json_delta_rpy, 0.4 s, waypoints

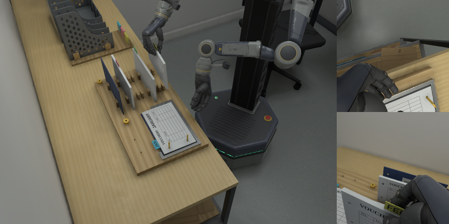R 471 -254 989, 33 37 -87, 84 -54 9, 3, tips 16 36 124, 21 54 126, 4 54 125, -12 52 122, -27 51 109. L 557 -12 864, 92 -4 -38, 36 -28 89, 30, tips 15 -24 124, 21 -69 125, 4 -69 125, -12 -71 121, -27 -72 109. Base. Camera 1349 390 1843, -54 -37 -75, -53 85 -3

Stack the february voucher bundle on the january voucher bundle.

{"right": {"position": {"x": 73.2, "y": 25.7, "z": 32.3}, "rotation": {"roll": 24.0, "pitch": 8.3, "yaw": 2.7}, "grip": 0.00, "thumb": {"thumb_x": -0.1, "thumb_y": 23.2, "thumb_z": -9.1}, "index": {"index_x": -0.4, "index_y": -13.2, "index_z": -5.1}, "middle": {"middle_x": 0.0, "middle_y": -4.8, "middle_z": -2.7}, "ring": {"ring_x": 0.4, "ring_y": -2.8, "ring_z": -1.3}, "little": {"little_x": 0.0, "little_y": -0.1, "little_z": 0.0}}, "left": {"position": {"x": -11.7, "y": -28.3, "z": 30.5}, "rotation": {"roll": -5.9, "pitch": -24.0, "yaw": -11.9}, "thumb": {"thumb_x": 0.1, "thumb_y": 0.5, "thumb_z": 0.0}, "index": {"index_x": 0.0, "index_y": -0.3, "index_z": -0.2}, "middle": {"middle_x": 0.0, "middle_y": -0.2, "middle_z": 0.0}, "ring": {"ring_x": 0.1, "ring_y": -0.3, "ring_z": -0.2}, "little": {"little_x": 0.0, "little_y": -0.4, "little_z": 0.0}}, "base": {"forward": 0.1, "left": 0.1, "turn_left": 0.0}}
